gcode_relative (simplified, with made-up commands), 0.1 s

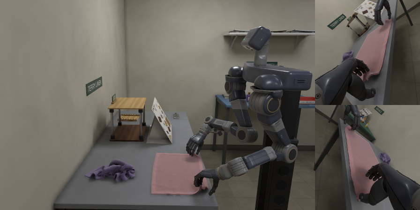R 309 -202 828, 26 7 -96, 62 75 22, 53, tips 15 13 125, 21 81 126, 4 80 125, -12 81 122, -27 82 109. L 311 186 828, 25 -7 -97, -61 76 -21, 53, tips 15 -13 124, 21 -81 125, 4 -81 125, -13 -81 121, -27 -82 109. Base. Camera 532 1223 1508, 1 -97 -24, -100 -1 0

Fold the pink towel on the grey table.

T1 G91 G1 X-1.0 Y0.1 Z0.0 A0.0 B0.0 C0.0 S52.1
T2 G91 G1 X-1.0 Y1.2 Z-0.1 A0.0 B0.0 C0.0 S53.1
